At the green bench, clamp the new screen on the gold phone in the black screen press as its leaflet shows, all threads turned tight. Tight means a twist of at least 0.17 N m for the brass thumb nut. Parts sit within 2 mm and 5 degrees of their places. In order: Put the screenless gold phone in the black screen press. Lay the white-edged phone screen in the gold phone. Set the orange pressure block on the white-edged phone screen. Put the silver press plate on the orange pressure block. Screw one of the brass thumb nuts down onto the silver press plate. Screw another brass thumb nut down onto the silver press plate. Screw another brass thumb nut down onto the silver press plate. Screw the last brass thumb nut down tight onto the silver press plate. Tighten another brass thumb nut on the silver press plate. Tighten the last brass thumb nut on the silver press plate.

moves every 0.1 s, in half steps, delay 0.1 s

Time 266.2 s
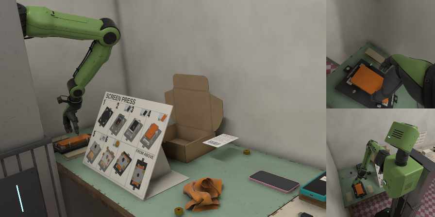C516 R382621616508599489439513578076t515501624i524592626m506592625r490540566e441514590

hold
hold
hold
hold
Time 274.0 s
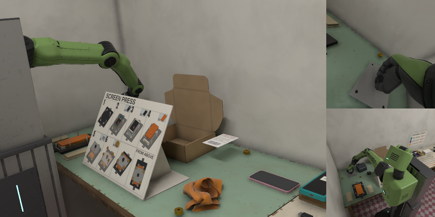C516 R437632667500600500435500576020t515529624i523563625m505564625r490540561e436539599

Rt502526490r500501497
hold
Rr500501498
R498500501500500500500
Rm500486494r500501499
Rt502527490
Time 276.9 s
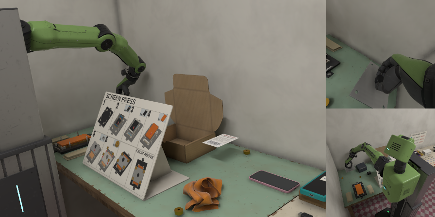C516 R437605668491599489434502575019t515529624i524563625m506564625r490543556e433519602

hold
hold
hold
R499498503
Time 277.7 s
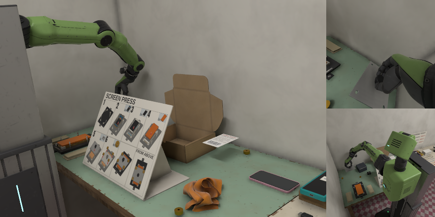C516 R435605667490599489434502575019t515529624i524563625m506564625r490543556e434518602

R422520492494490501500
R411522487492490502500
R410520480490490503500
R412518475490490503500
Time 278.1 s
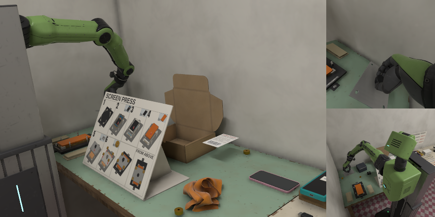C516 R419610665490598483429505570019t515529624i524563625m506564625r490543556e432515605

R413518469492490502500
R414518464492490502500
R418514457490490503500
R431510461492492502500
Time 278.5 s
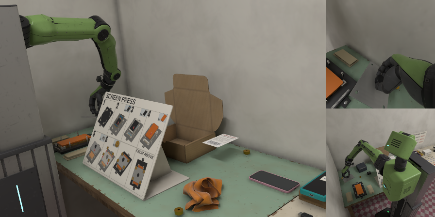C516 R399614657490596475423508564019t515529624i524563625m506564625r490543556e428512609

R450506469495494503500t503527489i497488496
R471502482
R490500494498500501500
R497498499
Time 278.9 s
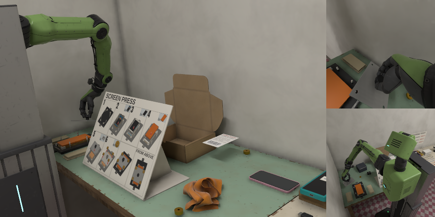C516 R392615653489596473421509561019t515530624i523563625m506564625r490543556e427511610

hold
R500498500
hold
B498500498
B489500486
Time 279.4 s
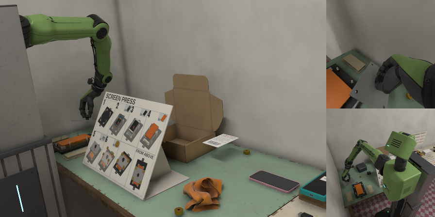C516 R392615653489595472422509562019t515530624i523563625m506564626r490543556e427511610

B476501468
R506496494 B466502452
R511496491 B463502448
B468501457
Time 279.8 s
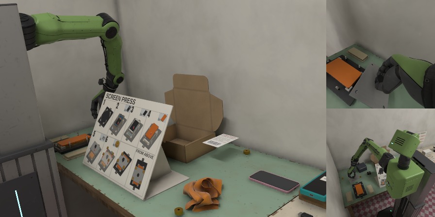C516 R413615640487595473428509569019t515530624i523563625m506564626r490543556e440511597

B480501474
hold
R489500509
hold
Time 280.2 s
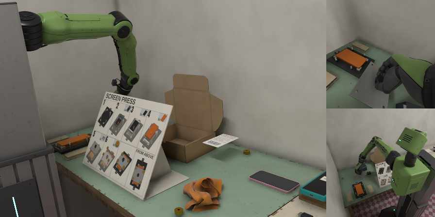C516 R426615630485595474433509573019t515530624i523563625m506564626r490543556e453511582

hold
hold
hold
hold
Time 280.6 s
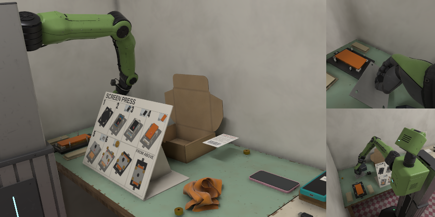C516 R426615630485595474432509573019t515530624i523563625m506564626r490543556e453511583

R494500502
R476502502505500496500
R452506501511502494500
R422508499515502490500
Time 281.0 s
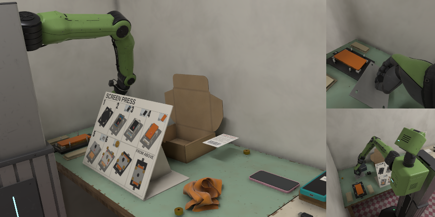C516 R423616631486596476433509573019t515530624i523563625m506564626r490543556e453510583

R402504494520504486500
R392494488521504485500
R393480476524504485500
R401466467524504485500
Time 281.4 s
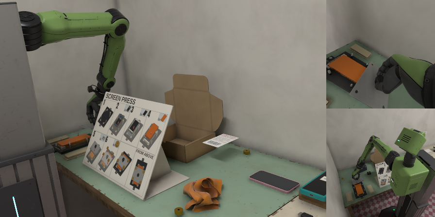C516 R403616630495599490435505576019t515530624i523563625m506564626r490543556e451508585

R411452457524506485500
R423440449524506485500
R439434447523506487500
R458442454520504489500
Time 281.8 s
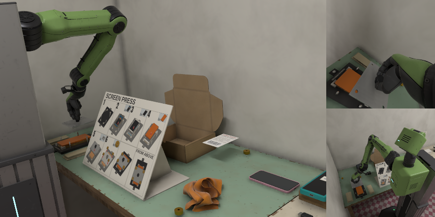C516 R386606621506600507439498579019t515530624i523563625m506564626r490543556e449505587

R475456466512502493500
R489478483506502495500
R496492495
hold
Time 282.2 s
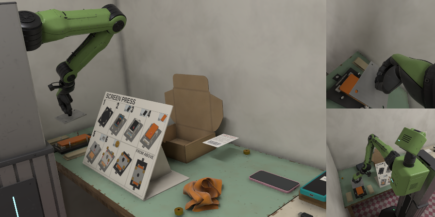C516 R382598616511598515440495580019t515530624i523563625m506564626r490543556e448504588

hold
hold
hold
hold
R499500498
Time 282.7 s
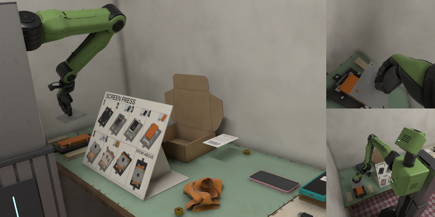C516 R382598616511598515440495580019t515530624i523563625m506564626r490543556e448504588

hold
hold
Rt501527490i498487496
hold
R497504500e500506500
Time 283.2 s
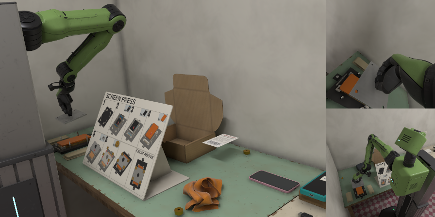C516 R382598616511598515440495580019t515530624i523563625m506564626r490543556e448504588

R499516498e500520500
R499532498e500534500
R499546498t502526491i499488496e502544499
R497556500e505552496
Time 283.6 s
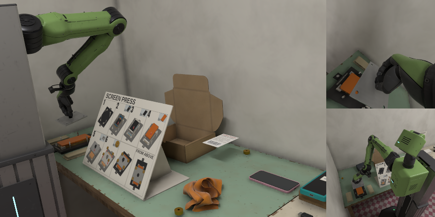C516 R382602615511598515440495580019t514529624i523563625m506564626r490543556e449508588

R497556500500500500500t502525491i498489496m500487495e505552496
R497552500e502548499
R494544499t502524492e497542503
R494532499e494534508
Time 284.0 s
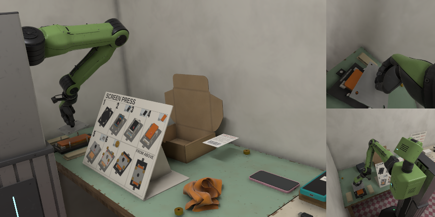C516 R382613615510598514440495579019t514529624i524563625m507564626r490543556e449519587

R494516499t502523492i498490497e494518505
Rm499487495
hold
R502498499
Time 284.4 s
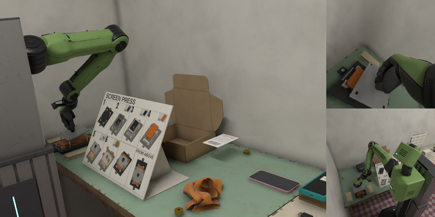C516 R381617616511598515440495580020t514529624i523563625m507564626r490543556e448523588

hold
hold
hold
hold
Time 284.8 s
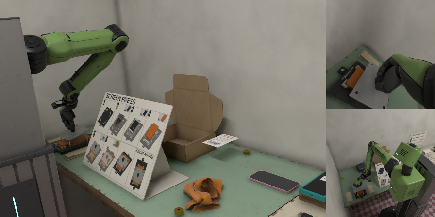C516 R382617616511598515440495580020t514529624i523563625m506564626r490543556e448523588

hold
R499508496494500505500
R499518496489500509500
R500520497489500509500
R500516500492500506500
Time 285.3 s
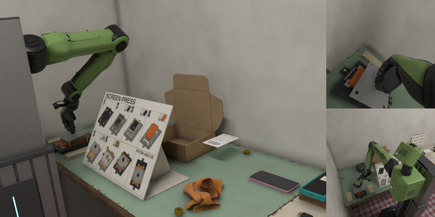C516 R382620615507599510440496580020t514529624i523563625m506564626r490543556e449523588

R501510502494500505500
R500508503495500504500
R501506502495500504500
R501508502497500505500
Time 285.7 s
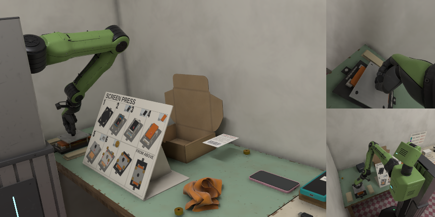C516 R382622615504600506440498580020t514529624i523563625m506564626r490543556e449524587

R501510502495500507500t503523491
R501510502495500507500
R501510502497500505500
R501506502498500507500t503524491i499488496m499486494
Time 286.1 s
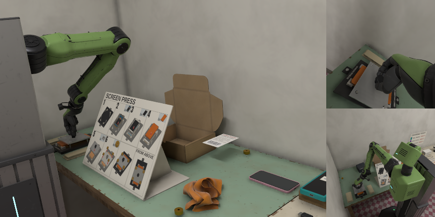C516 R382624615499600502440498580019t515530624i523563625m506564626r490543556e451526586

R502504499
R502502499500500503500
hold
Rt503525491
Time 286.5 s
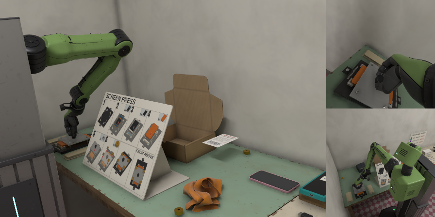C516 R382625615496600502440497580019t515530624i525563625m505564626r490543556e452528584

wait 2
R500502500t502513496i498494498m500493497
Rt500499500i500499500m500499500
Rt500499500i500501500m500501500
Rt500498500i500503500m500503500
Rt500497500i500504500m500504500
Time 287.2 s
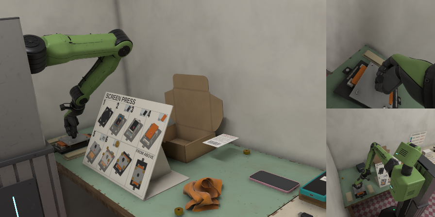C516 R382625615496600501440497580023t515527624i525564625m505565626r490543556e452528584

Rt500495500i500507500m500506500r500499502
Rm501505500r500499505
Ri499503500m501502499r500498506
Rr500499506
